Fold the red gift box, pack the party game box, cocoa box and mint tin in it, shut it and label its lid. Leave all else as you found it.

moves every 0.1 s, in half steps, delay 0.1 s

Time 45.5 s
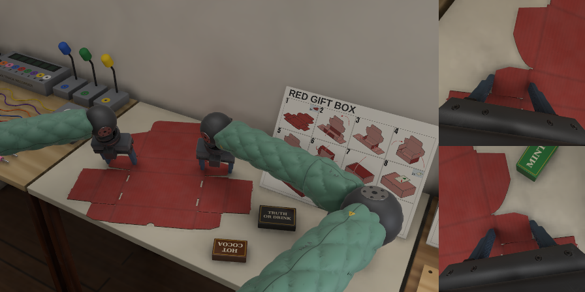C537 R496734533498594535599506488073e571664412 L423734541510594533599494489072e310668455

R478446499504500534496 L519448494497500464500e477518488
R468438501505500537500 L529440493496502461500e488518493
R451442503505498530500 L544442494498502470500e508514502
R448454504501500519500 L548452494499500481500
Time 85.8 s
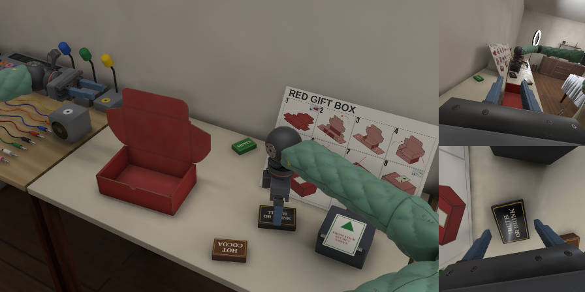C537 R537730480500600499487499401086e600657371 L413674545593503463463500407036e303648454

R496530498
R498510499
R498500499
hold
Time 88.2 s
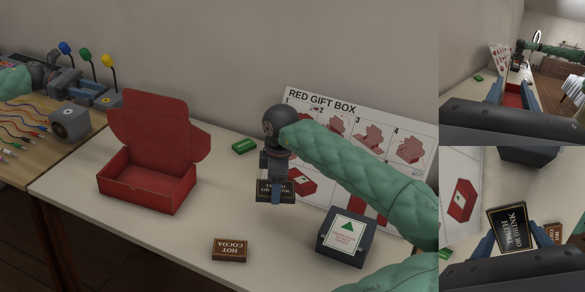C537 R528710482500600500500500400070e598651376 L413673545593503463463500407036e303648454

R374494528501450498500e444500597
R374496523500450500500
R374496519500450500500
R375500517500452500500
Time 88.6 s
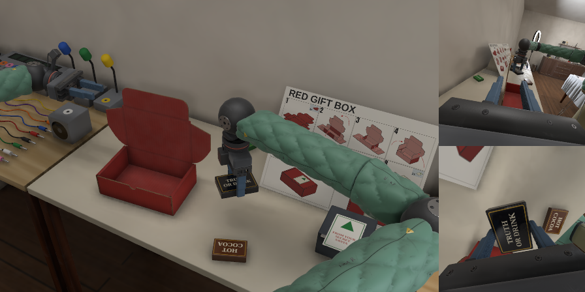C537 R504711488501600500534500406070e588651393 L413674545593503463463500407036e303648454

R375502517502450501500e426506592
R377500523501450503500
R377498530500450500500
R383492540500452500500
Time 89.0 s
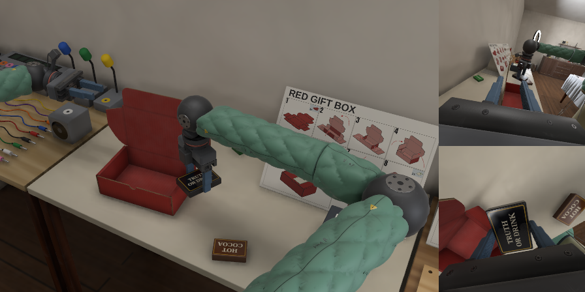C537 R482711492500600500561500421070e578651405 L413674545593503463463500407036e303648454

R385490550500452500500
R393484561502452501500
R399486566502452501500e395502578
R415506561502462501500e404508564
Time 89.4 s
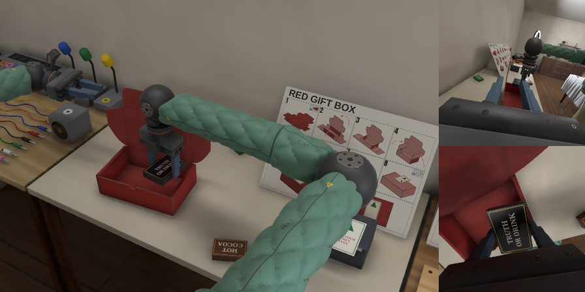C537 R459710504500600500584500446070e560651422 L412674545593503463463500407036e303648454

R430530551500472500500
R459550530500484500500
R487554511
R505558498
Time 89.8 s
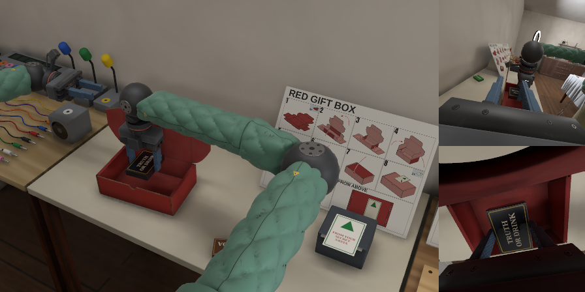C537 R446717513500600500593500462070e545653433 L412674545593503463463500407036e303648454

R505558496
R502556496
R501552498
R501538498
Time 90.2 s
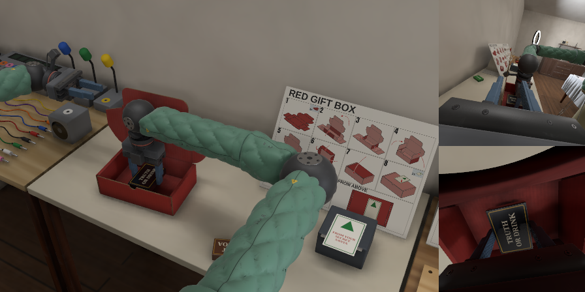C537 R446729513500600500593500462070e544659433 L412674545593503463463500407036e303648453

R503522499502500501509
hold
R502498496
hold
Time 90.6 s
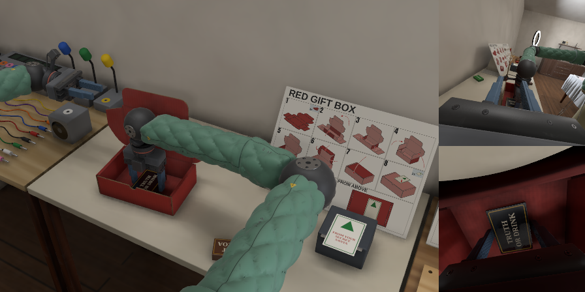C537 R446734513500600501593500462079e544663432 L412674545593503463463500407036e303648453

hold
R501498498
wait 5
R504498497
R505498498
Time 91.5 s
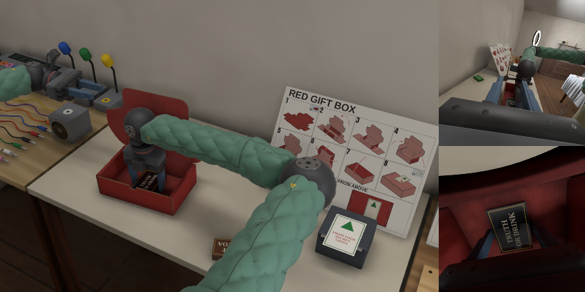C537 R446734513500600501592500462079e544663432 L412674545593503463463500407036e303648454

hold
hold
hold
R501454498
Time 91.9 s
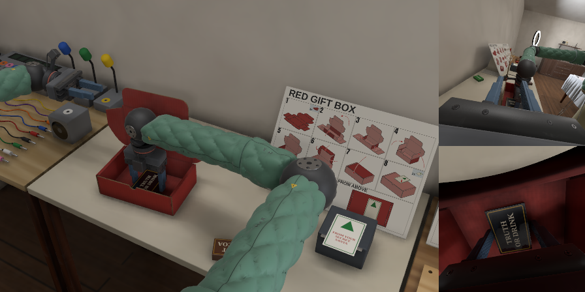C537 R447734513500600501592501462079e544663432 L412674545593503463463500407036e303648454

R502408496500498500504
R510376490503492499500
R523384474506484501511
R552420446508478502500
